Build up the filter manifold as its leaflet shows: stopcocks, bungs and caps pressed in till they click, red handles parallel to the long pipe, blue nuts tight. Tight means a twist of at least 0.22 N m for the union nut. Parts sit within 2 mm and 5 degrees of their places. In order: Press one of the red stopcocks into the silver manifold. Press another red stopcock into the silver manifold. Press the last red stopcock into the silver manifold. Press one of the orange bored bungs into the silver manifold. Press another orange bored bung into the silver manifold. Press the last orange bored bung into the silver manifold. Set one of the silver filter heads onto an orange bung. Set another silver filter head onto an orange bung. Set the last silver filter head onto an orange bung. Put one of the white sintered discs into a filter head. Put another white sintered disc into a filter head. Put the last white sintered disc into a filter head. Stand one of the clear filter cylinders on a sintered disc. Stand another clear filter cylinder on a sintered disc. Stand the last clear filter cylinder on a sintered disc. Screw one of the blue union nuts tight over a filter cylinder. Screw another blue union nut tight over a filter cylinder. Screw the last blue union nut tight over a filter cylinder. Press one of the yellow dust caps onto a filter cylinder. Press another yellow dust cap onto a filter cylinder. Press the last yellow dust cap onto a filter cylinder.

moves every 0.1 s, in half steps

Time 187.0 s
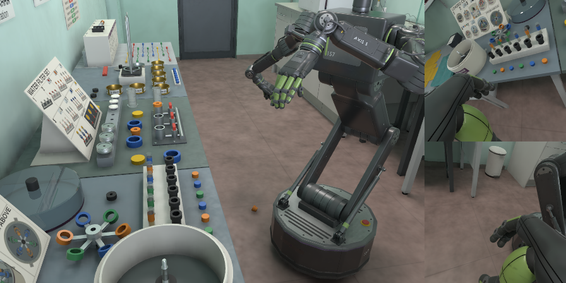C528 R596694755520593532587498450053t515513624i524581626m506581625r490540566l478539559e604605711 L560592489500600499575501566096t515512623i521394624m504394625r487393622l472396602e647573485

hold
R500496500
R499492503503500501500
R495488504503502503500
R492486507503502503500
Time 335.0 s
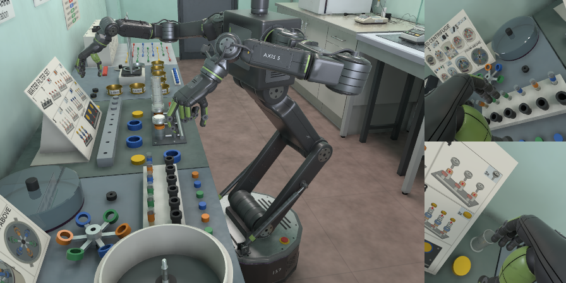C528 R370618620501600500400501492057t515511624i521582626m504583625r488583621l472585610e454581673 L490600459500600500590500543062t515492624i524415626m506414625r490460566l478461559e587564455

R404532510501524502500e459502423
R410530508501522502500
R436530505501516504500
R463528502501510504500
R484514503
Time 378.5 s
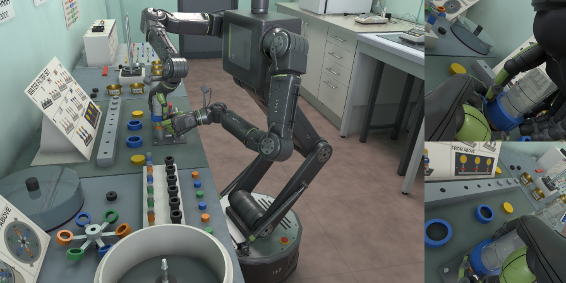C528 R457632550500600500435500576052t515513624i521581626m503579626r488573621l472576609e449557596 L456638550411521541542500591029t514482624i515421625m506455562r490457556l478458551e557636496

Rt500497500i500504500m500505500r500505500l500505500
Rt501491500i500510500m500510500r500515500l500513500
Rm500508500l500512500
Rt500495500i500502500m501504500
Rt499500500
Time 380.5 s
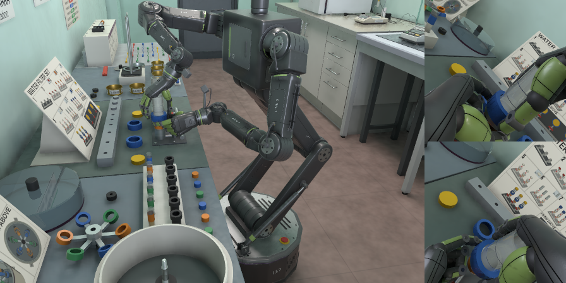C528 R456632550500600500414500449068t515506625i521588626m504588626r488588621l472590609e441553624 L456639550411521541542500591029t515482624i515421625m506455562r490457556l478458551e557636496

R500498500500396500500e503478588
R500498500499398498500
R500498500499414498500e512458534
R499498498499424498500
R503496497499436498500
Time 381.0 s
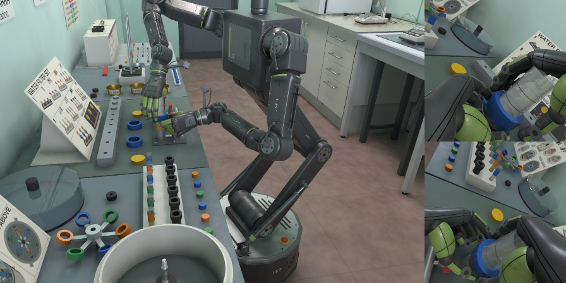C528 R456633551500600501485501401068t515506625i521588626m504588626r488588621l472590609e444543637 L456639550411521541542500591029t515482624i515421625m506455562r490457556l478458551e557636496

R501496497498456501500
R497496497499474503500e517462469
R497496499498480501500
R502498499500478500500
R503500501500478500500
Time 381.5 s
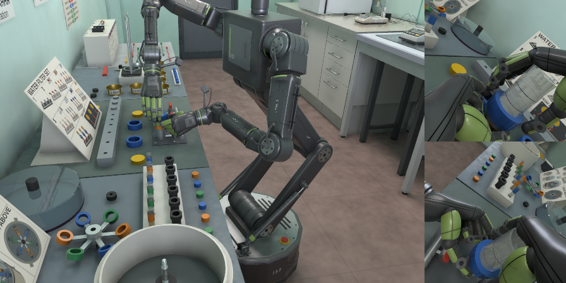C528 R456632550500600500514500401067t515506625i521588626m504588626r488588621l472590609e446537633 L456638550411521541542500591029t515482624i515421625m506455562r490457556l478458551e557637496

R501500504500478500500
R503498501500478500500e484558529
R502498499500478500500
R502498499500478500500 Lt501482497
R503500501502468499500
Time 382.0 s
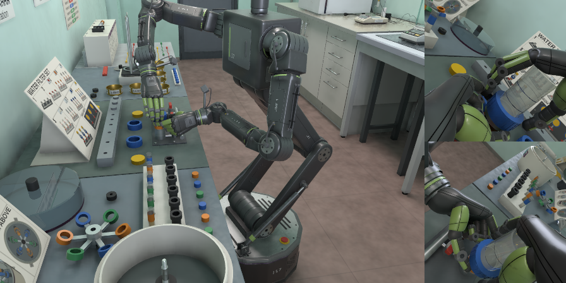C528 R456632550500600500535500406067t515506625i521588626m504588626r488588621l472590609e442552640 L456638550411521541542500591029t515482624i515421625m506455562r490457556l478458551e557636496

R503500501500444500500
R502498499500424500500
R504498499500410500500e493546443
R506498498501400502500
R506498498501396502500e502522413
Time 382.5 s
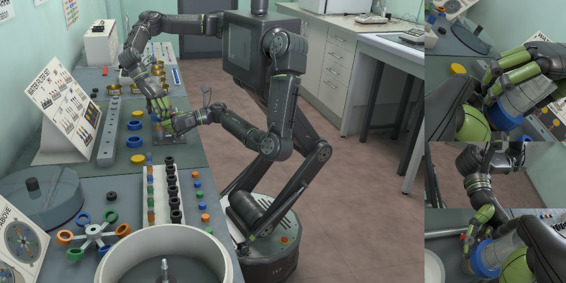C528 R456632550500600500588500453067t515506625i521588626m504588626r488587621l472590609e440565630 L456639550411521541542500591029t514482624i515422625m506455562r490457556l478458551e557637496

R504498501503394501500
R504498501503394501500e516502404
R504500501503394501500
R503498501501394502500e523494414
R501498502501396504500
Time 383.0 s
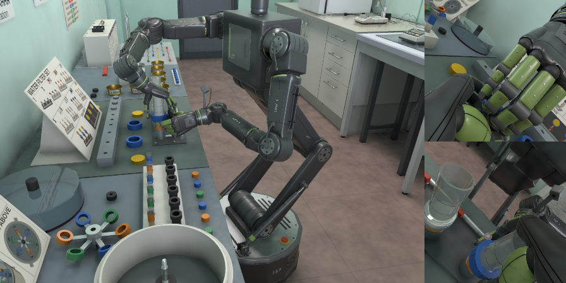C528 R457632550501600499587499550067t515506625i521588626m504588626r488588621l472590609e444567606 L456638550411521541542500591029t514482624i515422625m506455562r490457556l478458551e557637496

R501496502501394504500e525488437
R501498502501398504500
R501498504501430504500e514482472
hold
R499498503501496502500
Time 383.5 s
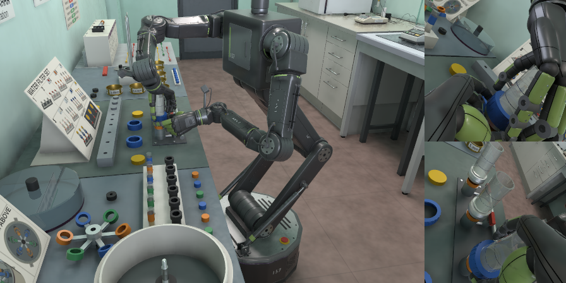C528 R457632550500600500533500594067t515506625i521588626m504588626r488588621l472590609e448564596 L456638550411521541542500591029t514482624i515422625m506455562r490457556l478458551e557636496

hold
Rt500503500i500498500m500496500r500496500l500498500
R503496501t500504500i500496500m500495500r500495500l500496500
Rt500504500m500495500r500495500l500496500
R501496502t500504500i500496500m500495500r500495500l500495500
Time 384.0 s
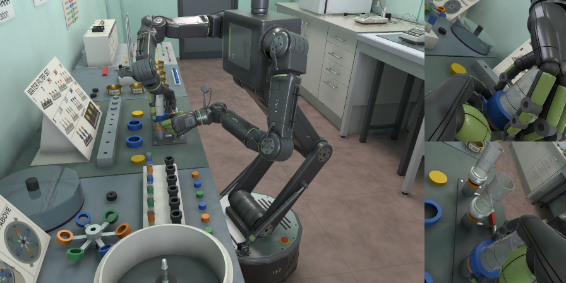C528 R457632550500600500533500594061t515508625i521585626m504584626r488584621l472586609e448564596 L456638550411521541542500591029t514482624i515422625m506455562r490457556l478458551e557636496

Rt500504500i500496500m500495500r500495500l500495500
Rt500504500i500496500m500494500r500495500l500495500
Rt500499500i500496500m500494500r500495500l500496500
Rt500509499m500497499l500497500
R502498499500502500500t501523497i500490499m500495498
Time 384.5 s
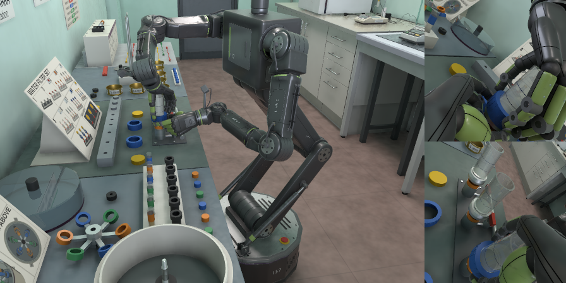C528 R457632550500600501533500594055t515510625i521581626m504579626r488576621l472579609e448564596 L456638550411521541542500591029t514482624i515422625m506455562r490457556l478458551e557636496

R502498499498536501500t502535492i499484497m500492497
R502498499498578501500t503533493
R499498503499600498500t503533492i499480496m500487497r500497500l500497500e480514545
R501498502499606498500
R501498502498606501500e474506572
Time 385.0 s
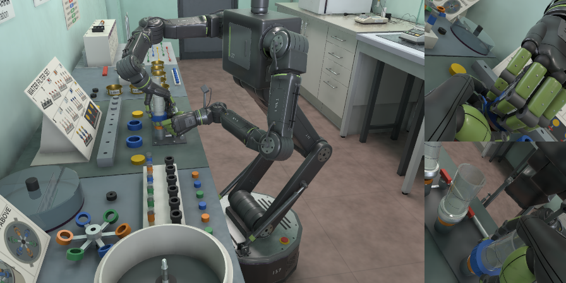C528 R456631550500600500580500560052t514514624i522581625m503580625r488574621l472576609e444567605 L456638550411521541542500591029t514482624i515422625m506455562r490457556l478458551e557636496

R501500502498604501500
R501498502498604501500e480498589
R500498500499606498500
R498498501497606499500e493484591
R499498503498604501500
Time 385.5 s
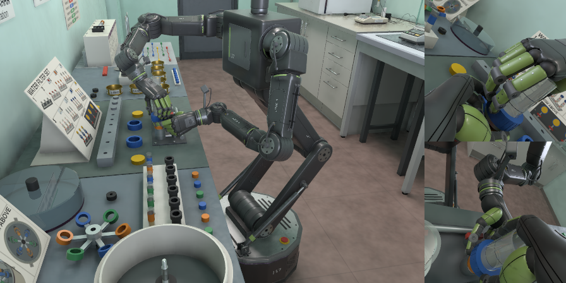C528 R456632550500600501589500455051t515514624i522581625m503579625r488573621l472575609e440565629 L456639550411521541542500591029t515482624i515421625m506455562r490457556l478458551e557636496

R501498502498596501500e504468573
R500498500498586501500
R499498498498576501500e509440526
R501498497497556499500
R502498499497536499500e510444492
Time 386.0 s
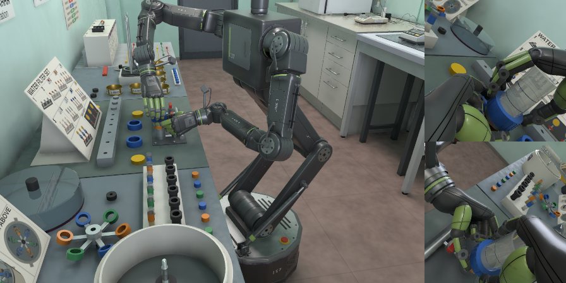C528 R456632550500600500537500407051t515514624i522581625m503579625r488573621l472575609e442553641 L456639550411521541542500591029t515481625i515421625m506455562r490457556l478458551e557636496

R502498499500528500500
R501496497501528502500
R501496497501528502500
R502496499500528500500e519442464
R502498499499528498500
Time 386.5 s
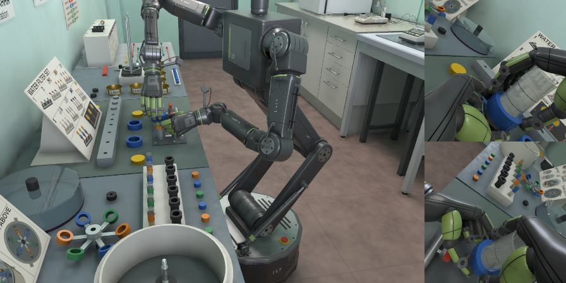C528 R456632550500600500508500400051t514514624i522581625m503579625r488573621l472575609e446536633 L456638550411521541542500591028t515481625i515421625m506455562r490457556l478458551e557637496

R504500501500540500500
R503500501500558500500
R496498501498570501500t506533492i498480497m502487497 Lt504483497
R498498501498582501500
R500498500500596500500e489540455
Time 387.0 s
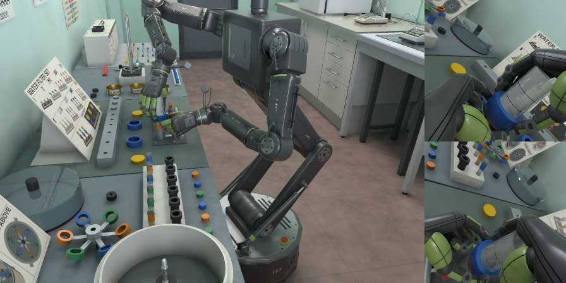C528 R456632551501600500462500407052t514514624i522581625m504579625r488573621l472575609e442551638 L456639550411521541542500591029t515481625i515421625m506455562r490457556l478458551e557637496

R502498499500604500500
R504498499501606502500e498522403
R503500501501608502500
R503500501501606502500e516512397
R503500503501606502500
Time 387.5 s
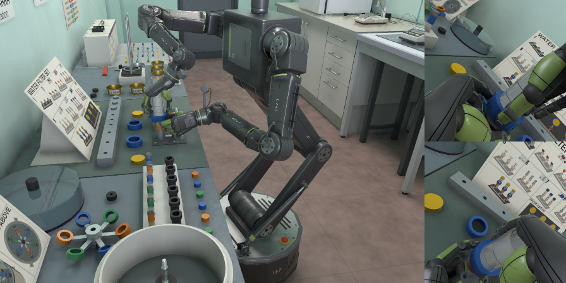C528 R456632550501600499401500489052t514513624i521581625m505579625r488573621l472575609e442556614 L456639550411521541542500591029t515481625i515421625m506455562r490457556l478458551e557636496

R505498502503608501500e521526419 Lt502483497
R504498501502606499500e521518432
R504500501502606499500e525490438
R503500503502578499500e521480457
R505498502502536499500
